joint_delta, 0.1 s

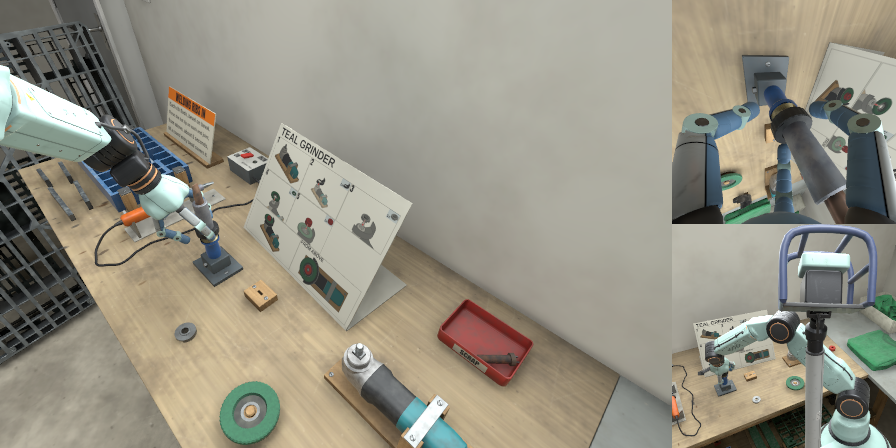R joints -45 39 85 -41 49 97, 484 357 128, 38 -18 -91, 81 -40 42, 65, tips 0 -40 146, 35 20 146, -35 20 147. Torso joints 249. Base. Camera 277 -270 664, 54 53 -66, 71 -70 1

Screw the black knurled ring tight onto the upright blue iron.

R528448600472353311499t500500500i500500500m500500500 B500500500
